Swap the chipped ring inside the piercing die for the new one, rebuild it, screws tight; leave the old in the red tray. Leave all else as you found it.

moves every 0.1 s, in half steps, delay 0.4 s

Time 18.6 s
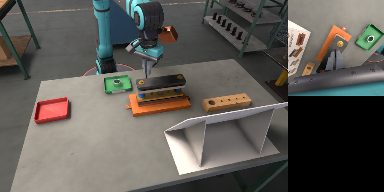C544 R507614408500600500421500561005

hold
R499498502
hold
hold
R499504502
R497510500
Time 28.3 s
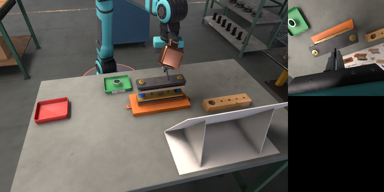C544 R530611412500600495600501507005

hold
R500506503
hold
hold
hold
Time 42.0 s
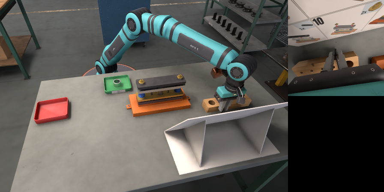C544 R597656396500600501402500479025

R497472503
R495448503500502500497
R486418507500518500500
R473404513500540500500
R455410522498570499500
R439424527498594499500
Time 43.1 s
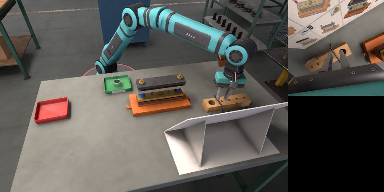C544 R591640399500600499401500514023

R423454534500624500500
R423454534500624500500
R423452534498624499500
R423452534498624499500
R423452534500624500500
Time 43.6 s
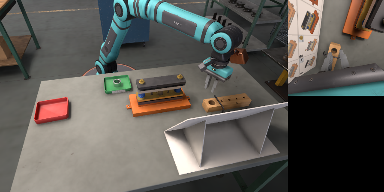C544 R576632405500600500442500582023

R423454534500624500500
R423454534500624500500
R423454534500624500500
R423458534500620500500
R434488530499600502500
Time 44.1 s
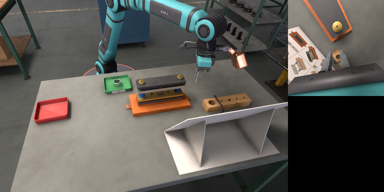C544 R562624411500600500520500598023

R449520522499576502500
R468544515499546502500
R483550507
R493536505
hold
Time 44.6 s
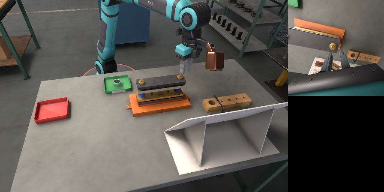C544 R548617417500600500583500557023

hold
hold
hold
R497496503500500500477
hold
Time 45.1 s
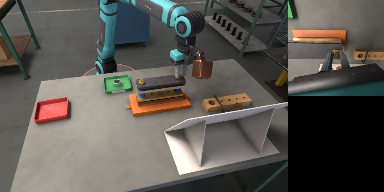C544 R546625418500600500590500544023

hold
hold
hold
hold
R499496502500458500500
R497496503500416500500
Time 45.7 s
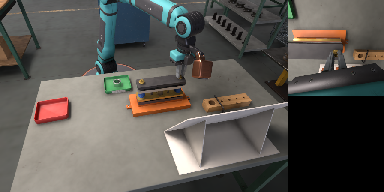C544 R546625418500600499590500544012

R497496503500380500500
R497496503501364498500
R497496503500360500500
R499496502500358500500
R499496502502356501500
R499496502502356501500
R499496502502356501500
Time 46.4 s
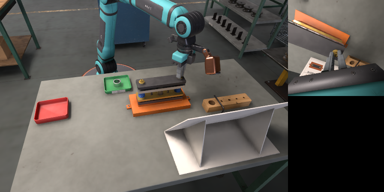C544 R546625418500600499558501581012

R499496502500358500500
R499496502502358501500
R499496502502358501500
R499496502502356501500
R499496502500356500500
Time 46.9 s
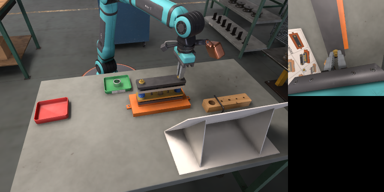C544 R546625418500600499468501595012

R499496502500356500500
R499496502500364500500
R499494502502398501500
R499492502
R499492502499474502500
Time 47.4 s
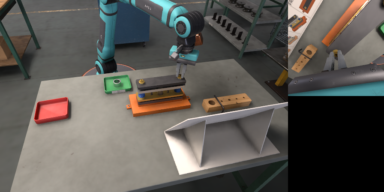C544 R546625418500600500405500530012

hold
R497496503
hold
hold
hold
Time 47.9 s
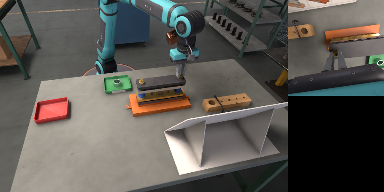C544 R546624417500600500405500468012

R500472503
R507452501500504500500
R533450499500520500500
R564470497500538500500
R599504496500562500500
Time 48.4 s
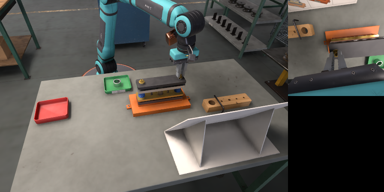C544 R546624417500600500406500467012

R624530494500580500500
R638544493500592497500
R644550493500596497500
R647552493500598497500
R647552493500598497500
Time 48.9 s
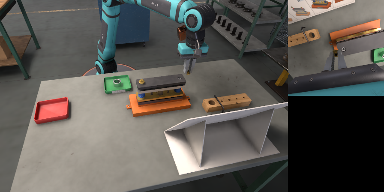C544 R555619417499600500401499487012

R647554493498600499500
R648554494498600499500
R647554493498600499500
R647554493500598497500
R636558493500588497500
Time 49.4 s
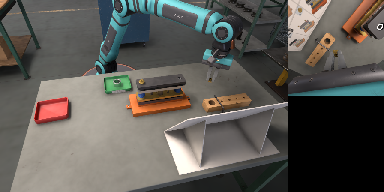C544 R583629415499600500413499549012

R619564495498574499500
R583572496498550499500
R548574499498528499500
R520562501
R506548502
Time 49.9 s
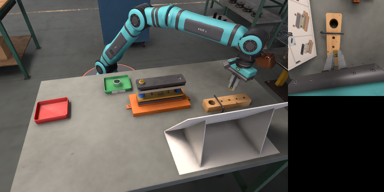C544 R610640413500600500459499591012

hold
R499514502
hold
hold
hold
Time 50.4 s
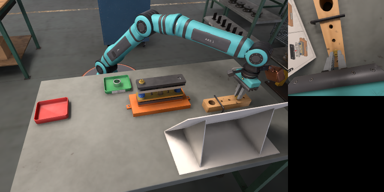C544 R619652413500600500474500597012

R499496502500500500512
hold
hold
hold
hold
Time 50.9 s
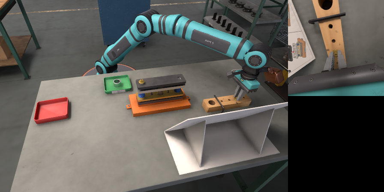C544 R619654413500600500474500597014

hold
R497492503
R497474503
R496450502
R486424501500504500500
R469412499500508500500
R435416499500518500500
R402430500500530500500
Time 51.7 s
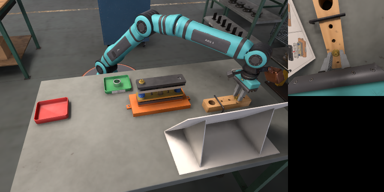C544 R619652413500600500474500597024

R377442499500544500500
R361448498500554500500
R355450496500562500500
R354452497500564500500
R351452498500564500500
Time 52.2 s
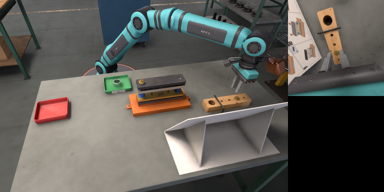C544 R609639412500600500484500599024

R352452499499564502500
R351450498499564502500
R352452496499566502500
R352452496500566500500
R352456496500566500500
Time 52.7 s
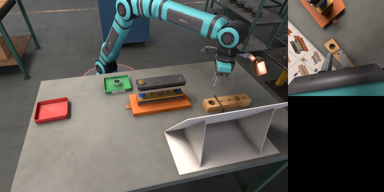C544 R583630411500600501524499597024

R351462498499564502500
R348468498499564502500
R347474496499564502500
R347476496499566502500
R347478496499566502500
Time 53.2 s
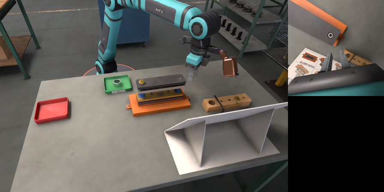C544 R555622410501600501563499578024

R348480498499564502500
R351482498500556500500
R361488498500548500500
R389512499500534500500
R421536500500522503500
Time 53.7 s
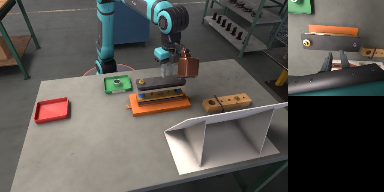C544 R526617409500600500590500544024

R455552500
R479552500
R490536502
hold
hold
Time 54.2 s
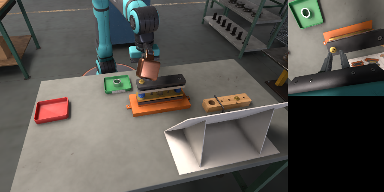C544 R504619409501600500598499519024

hold
R499498502
hold
R499498502498500499476
hold
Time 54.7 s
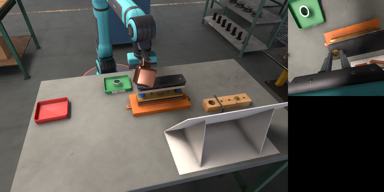C544 R503625408500600500598500518024

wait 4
R499496502500458500500
R499496502500414500500
R499496502500378500500
R499496502500362500500
R499496502500358500500
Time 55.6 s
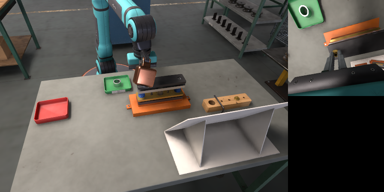C544 R503625408500600500598500518012

R499496502500356500500
R499496502500356500500
R497496500501356498500
R497496500501356498500
R497496500500356500500
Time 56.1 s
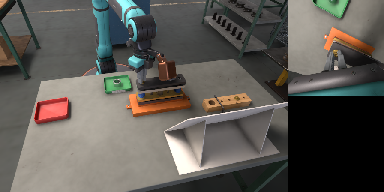C544 R503625408500600500557501582012

R497496500500354500500
R499496502500354500500
R499496502500354500500
R499496502500356500500
R499496502500356500500
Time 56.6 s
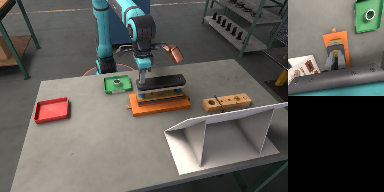C544 R503625408500600500466500594012

R497494500500362500500
R499494502499398502500
R499492502499438502500
R499492502499474502500
hold
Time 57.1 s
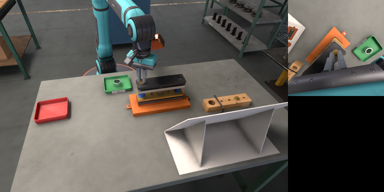C544 R503625408501600500403501526012

hold
hold
hold
R500474503
R509452502500502500500
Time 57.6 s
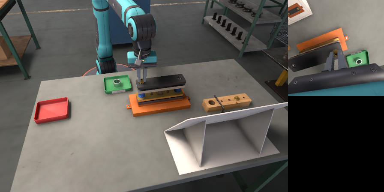C544 R503624408500600500400500490012

R537446503500506500500
R570456502500510500500
R605478504500516500500
R631492505500522500500
R644502506501526498500
R649506508500528497500
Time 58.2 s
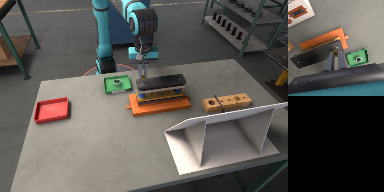C544 R505618408500600500400500492012

R651508507500530497500
R652512508498530499500
R651522507498532499500
R649534505500532497500
R646542505500532497500
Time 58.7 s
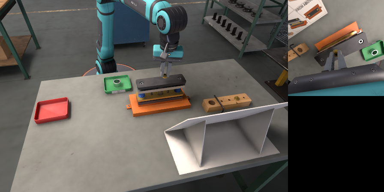C544 R530618409499600500400499507012

R644548506500532497500
R644552506500530500500
R644552506500530500500
R644552506498530499500
R644552506500532497500
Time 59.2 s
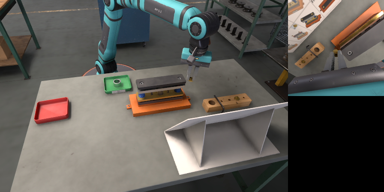C544 R558623409500600500404500528012

R642552507500530497500
R641554506500530497500
R629560507498524499500
R612566505498518499500
R575570505498512499500
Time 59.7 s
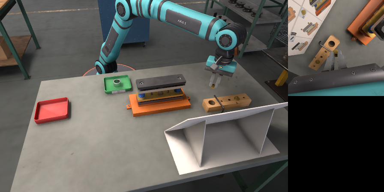C544 R586633410499600500412499547012

R543570503
R516560503
R504544501
R500526503
R499512502
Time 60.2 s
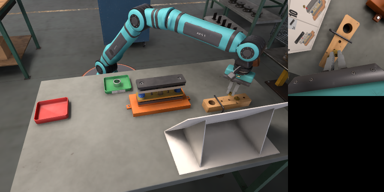C544 R608646411499600500419500559012

hold
hold
hold
R499496502500500500540
R499496502500500500540
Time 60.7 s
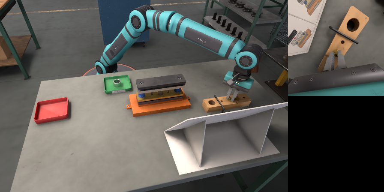C544 R609654411500600500420500559012

R499496502500500500540
R497496503500500500533
hold
hold
R499494502
R499478502
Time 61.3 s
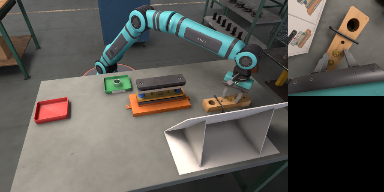C544 R609654411500600500420500559058

R493458502
R473434503500504500500
R446420504500510500500
R414418505500518500500
R388424503500526500500
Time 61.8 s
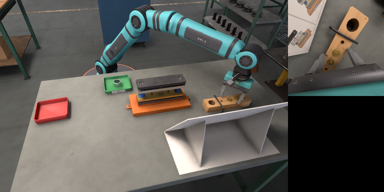C544 R609653411500600500420500559072

R373426506500532500500
R363430505500536500500
R362430507500538500500
R360430505500538500500
R360432505500538500500
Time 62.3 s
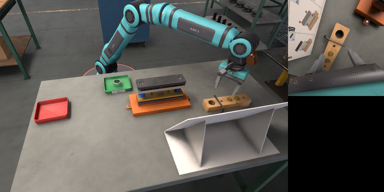C544 R597639411500600500425500567072

R359434507500538500500
R356442507500538500500
R353450507500538500500
R350464508500536500500
R349476506499536502500
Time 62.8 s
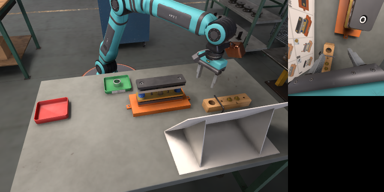C544 R571627411500600500444500583072

R350484505499534502500
R359494507499532502500
R384518505500524500500
R415544506500516500500
R449560504
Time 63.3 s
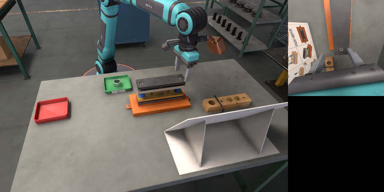C544 R543619412501600500466500594072

R476562503
R490544502
R496524502
hold
hold
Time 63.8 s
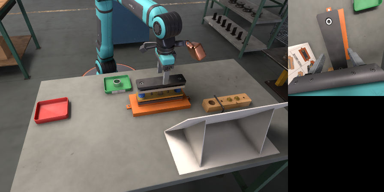C544 R525625413501600500479500598072

R497498503
hold
R497498503500500500460
R499498502500500500460
R499496502500500500460
R499496502500500500490
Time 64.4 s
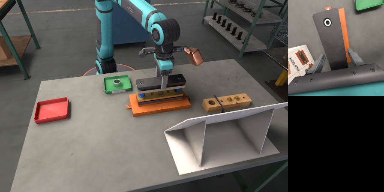C544 R524630413500600500479500598072

R499496502500500500490
R499496502500500500490
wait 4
R499486502
R499472502
R499444502
R499414504
R506398508
R517396517
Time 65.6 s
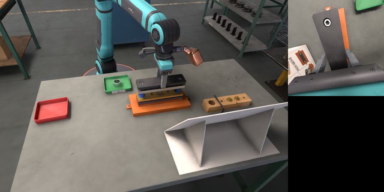C544 R524630413500600500479500598058

R538430530
R560464547
R582500564
R599520575
R608528583500500500500
